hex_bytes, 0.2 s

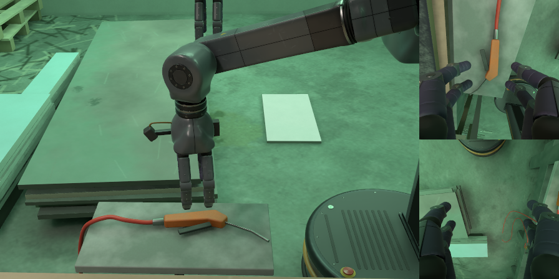R -9 442 1267, 0 100 0, -4 0 -100, 151, tips 22 -87 176, 22 87 176, -22 87 176, -22 -87 176. L -43 616 840, 1 100 0, -11 0 99, 81, tips 22 53 176, 22 -46 176, -22 -46 176, -22 46 176. Camera 724, -1 51 86, 100 2 0

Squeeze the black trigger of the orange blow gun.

8008008008008008000008008008008008008008008008008008008008078007FE8008008007698007DE80A8007FE7FB8007FE7FB8008027FB
